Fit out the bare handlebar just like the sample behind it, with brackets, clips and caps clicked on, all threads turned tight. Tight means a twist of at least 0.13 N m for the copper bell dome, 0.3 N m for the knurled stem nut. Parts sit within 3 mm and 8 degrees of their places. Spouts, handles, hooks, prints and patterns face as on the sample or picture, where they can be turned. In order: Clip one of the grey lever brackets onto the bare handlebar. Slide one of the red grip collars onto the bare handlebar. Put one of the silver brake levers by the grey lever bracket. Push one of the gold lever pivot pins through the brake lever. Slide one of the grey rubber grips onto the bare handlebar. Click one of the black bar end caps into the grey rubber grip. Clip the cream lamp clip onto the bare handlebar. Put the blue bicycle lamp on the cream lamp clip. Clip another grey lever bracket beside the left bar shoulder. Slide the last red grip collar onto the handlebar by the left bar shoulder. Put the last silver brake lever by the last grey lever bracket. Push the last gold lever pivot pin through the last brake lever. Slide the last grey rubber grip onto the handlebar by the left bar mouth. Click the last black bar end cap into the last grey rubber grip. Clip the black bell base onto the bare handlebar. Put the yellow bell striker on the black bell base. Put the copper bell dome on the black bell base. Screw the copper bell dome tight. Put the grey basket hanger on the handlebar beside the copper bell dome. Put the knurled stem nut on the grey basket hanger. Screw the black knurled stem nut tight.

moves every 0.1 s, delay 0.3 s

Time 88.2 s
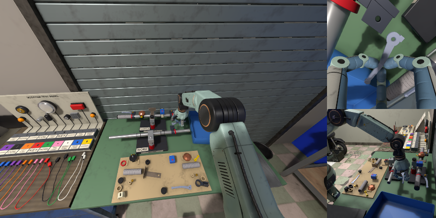C539 R528658403497599514478485596009t500486632i511506632m490506631e541558317

R501499497
R500498499
R500497500
R500497500499500500500
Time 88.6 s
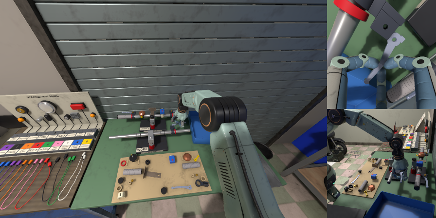C539 R528658400497599512477488597009t500486632i511507632m490505631e541556316

R500501501492500499500
R500504501486500498500
R500505500490500498500
R500502498
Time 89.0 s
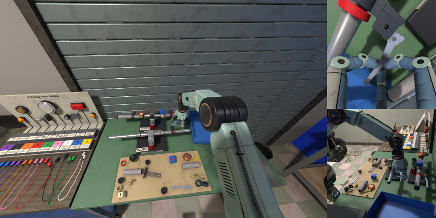C539 R529657400497599511477489597009t500486632i511507632m490505631e541556316

hold
R500500499
hold
hold
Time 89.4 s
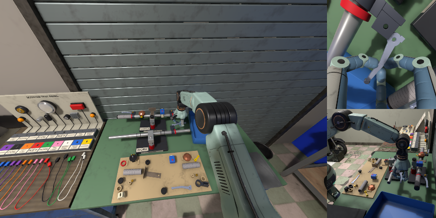C540 R529659399500600498477502597009t500486632i511507632m490505631e540565320

R503500501501499501500
R506501501503498502500
R507501498
R505500495501499501500
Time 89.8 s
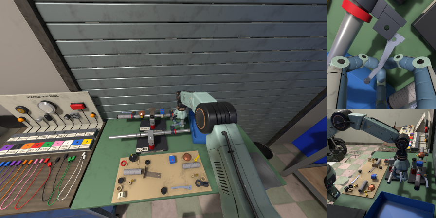C539 R529659399500600498477502597009t500486632i511507632m490505631e540564320

R501500493504500502500t500506496i499495498
R499500492505500502500
R497499494498500499500
R495500497490500496500
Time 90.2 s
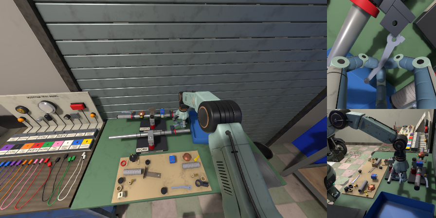C539 R531659398498600500475499597009t500486632i511506632m490505632e541562319

R493502499495500498500
R493501498504500501500
R495499497
R496499498501500501500
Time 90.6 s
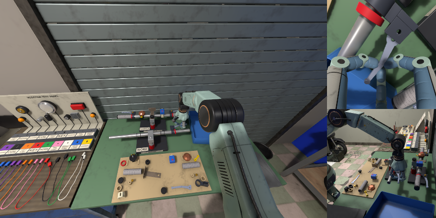C539 R530659396499600498475502597009t500486632i511506632m490505632e541561319

R497501500499500500500
R498502500
hold
hold
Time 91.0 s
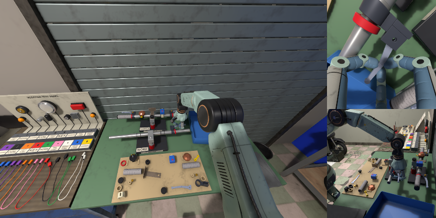C539 R527659395498600501475498597009t500486632i511506632m490505632e540559317

R499501500
hold
hold
R502500501
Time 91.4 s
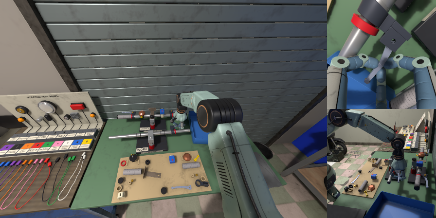C539 R527659395498600501475499597009t500486632i511506631m490505632e539559317

R505499501
R506499501503500502500
R506498501505500502500
R504499501498500499500
R500500502491500496500
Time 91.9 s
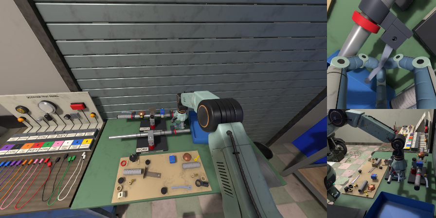C539 R528659395498600501475498597009t500486632i511506632m490505632e540559317

R497501501496500498500
R495500498504500501500
R495499496
R494500497
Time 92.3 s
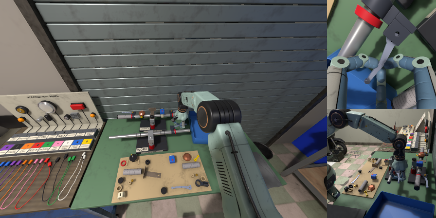C539 R529659396499600497475503597009t500486632i511506632m490505632e540561318

R496502500499500500500
R498502500
hold
hold
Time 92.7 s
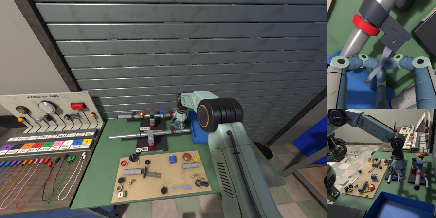C539 R527659395498600501475499597009t500486632i511506632m490505632e540559317

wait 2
Rt500503498i500498499m501498499
Rt500501500i499500500m501500500
Rt500498500i502501500m498501500
Rt500496500i504502500m496502500
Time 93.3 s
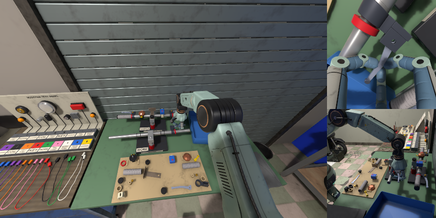C539 R527659395498600500475499597009t500486632i510506631m489505632e539559317

hold
Rt500497500i503501500m497501500
Rt500497500
Rt500496501
hold
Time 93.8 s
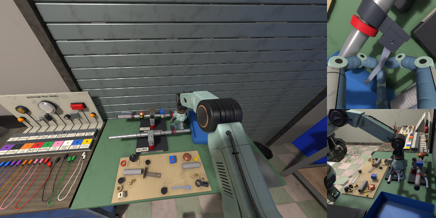C539 R527659395498600500475499597016t500483632i513508631m486508632e539559317

hold
R500486499t500496502
R500474499t500495502
R500479499t500499500i501501500m499501500
Rt500502500i502501501
Rm499501501
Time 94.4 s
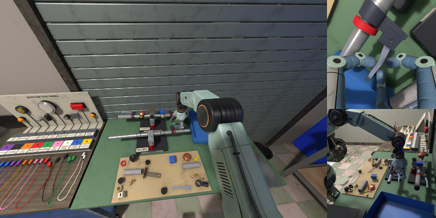C539 R526655395498600500475499597020t500480632i514508631m485508632e539558316

Rm499501501
R499499498i499500500m500500501
R490494487i500500501
R478490475500501500500
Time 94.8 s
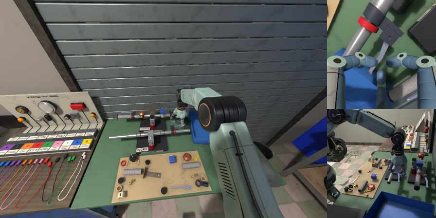C539 R526652395498600500475499597021t500480633i516509632m485509632e540556315

R469490465i501500500
R465493458500502500500
R463498455m500501500
R463503455499502500500
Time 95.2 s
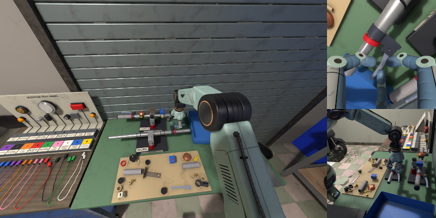C539 R520649387498600501476499597021t500481633i516509633m484509633e538551311

R463506456499503499500
R463507456
R462508456499502500500
R463508456499503500500
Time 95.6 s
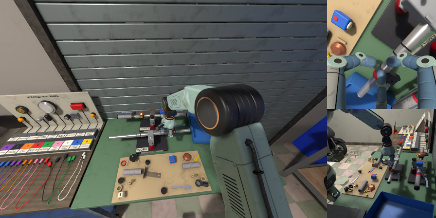C539 R504649368498600501479499598021t500481633i516509632m485509633e532540301

R463507457500503500500
R462507455500503500500
R463508456499503500500
R463509456499502500500
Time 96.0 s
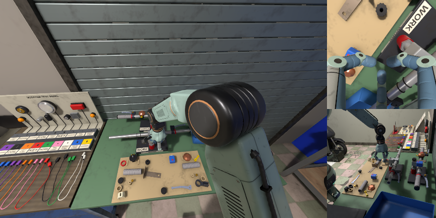C539 R487653349500600500482499598021t500481633i516509632m484510633e525535293

R463511456499502500500
R463514456
R466519459499502500500
R469524464
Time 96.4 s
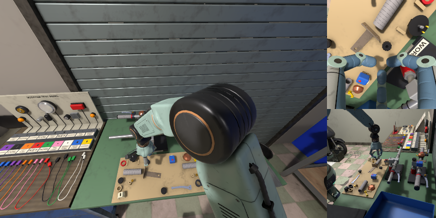C539 R471656329500600500486500599021t500481633i516509632m484510633e517533286

R477526473500501500500
R485524483
R493515492
hold
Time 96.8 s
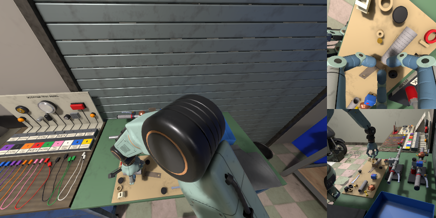C539 R458664314501600500489500599021t500481633i516509632m484510633e506536282

hold
hold
R499510500
R498519500500500501500
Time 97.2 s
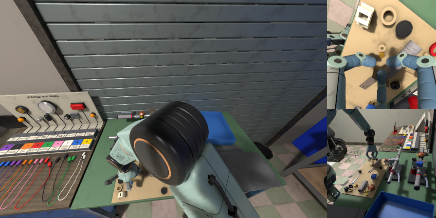C539 R454671309501600500489500599021t500481633i516509632m484510633e501540282

R499520500
R500515500
R500508500
hold
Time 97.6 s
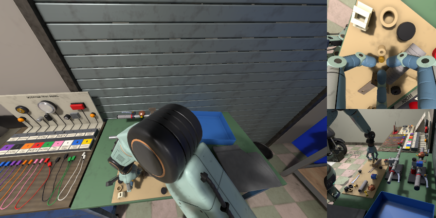C539 R454676309500600500489500599021t500481633i516509632m484510633e499542283

R500500500
hold
Rt500505500i496498500m504497500
hold
Rt500505500i496498500m504497500
Rt500504500i496498500m505497500
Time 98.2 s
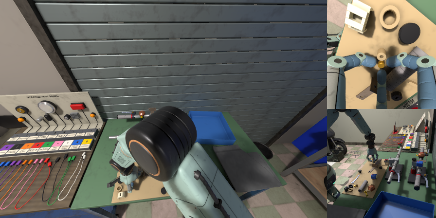C539 R454679309500600500489500599021t500481633i516509632m485510633e497545285

Rt500504500i496498500m505497500
Rt500504500i496498500m505497500
Rt500502498i496498497m504498496
Rt500507494i490494491m510494490
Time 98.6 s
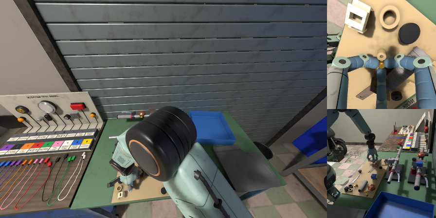C539 R454679309500600500489500599010t500487633i512507633m489506633e497545285

Rt500511490i484491485m516491484
Rt500512491i484491486
R500499500m516491486
R500496500
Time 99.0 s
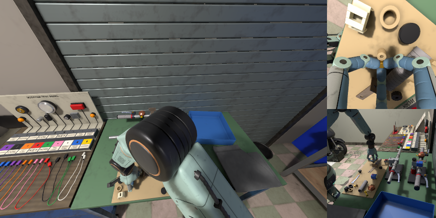C539 R454679309500600500489500599007t500488632i511506632m491505632e497545285

R500492500
R500487500
R500485500
R500490500
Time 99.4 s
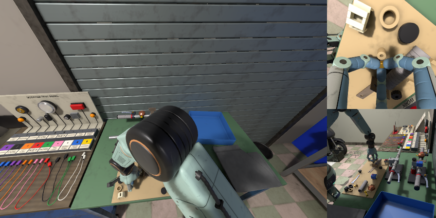C539 R454677309500600500489500599007t500489632i511506632m491505632e498544284

R500497500
hold
hold
R505484506499501500500
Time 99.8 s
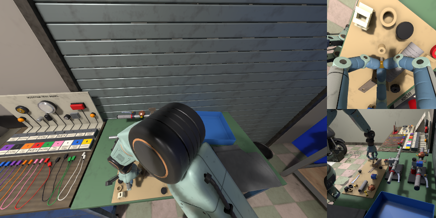C539 R454673309500600500489500599007t500489632i511506632m491505632e500541283

R511469514499503500500
R521467527500507500500
R531474540500511499500
R535478546499514499500
R536479547499515499500
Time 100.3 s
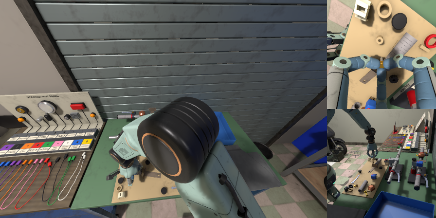C539 R457664314499600499492500600007t500489632i511506632m491505632e504538282

R537479547500516498500
R537479547500517498500
R536482547500518498500
R536486548500518498500
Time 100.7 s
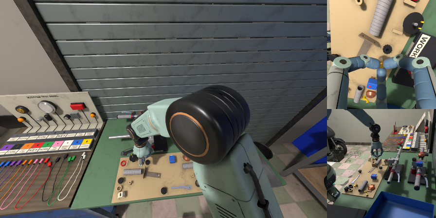C539 R472655333500600498513502599007t500489632i511506632m491505632e515534286

R537491549501518498500
R538494549501518498500
R538496550500517498500
R537497549500515498500i485490486
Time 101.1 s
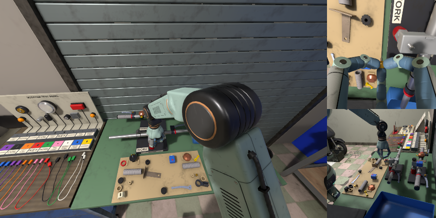C539 R486648351501600497536502593007t500489632i511506632m491505632e523535293

R538497549501513498500
R536499546501511499500
R527507535501508499500
R518513523501505499500
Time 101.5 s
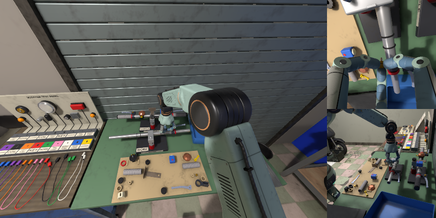C539 R503645373503600497558501581007t500489632i511506632m491505632e529543303

R508510511
hold
hold
hold
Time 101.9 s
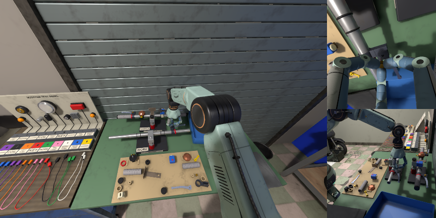C539 R516648389504600497569500573007t500489632i511506632m491505632e533553312

R499502499500500495500
R499504498500500491500
R498505498501500493500
R499504500
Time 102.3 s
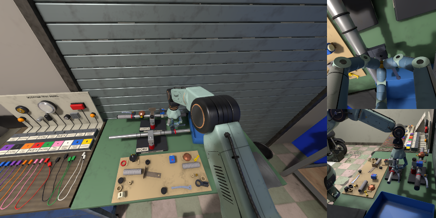C539 R516649389505600497568499573007t500489632i511506632m491505632e533554313

R499502500500500499500
R498502500500500501500
R500502500501500506500
R503502499502500510500
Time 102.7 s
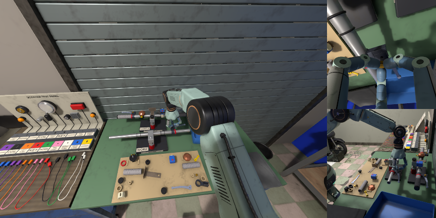C539 R516650389513599498568493573007t500489632i511506632m491505632e530555313

R503503499502500507500
R502505499500500503500
hold
Ri484490487m515491487
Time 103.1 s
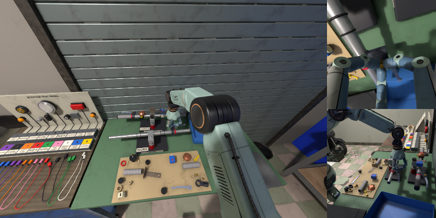C539 R516651389504600500569497573007t500488632i511506632m491505632e532553312

R501504500500500500500
hold
hold
R500507500
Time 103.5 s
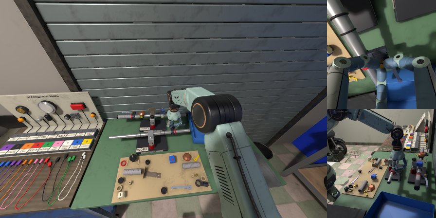C539 R516651389503600500569498573007t500489632i511506631m491505632e533553312

R500509500
R500511500
R500513500
hold
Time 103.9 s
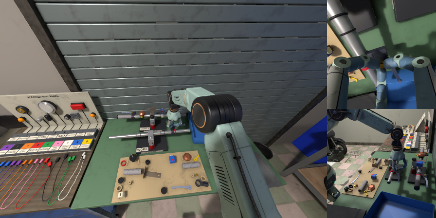C539 R516651389503600500569498573007t500488632i511506631m491505632e533553312

Ri485490488m514492490
hold
hold
R501509500
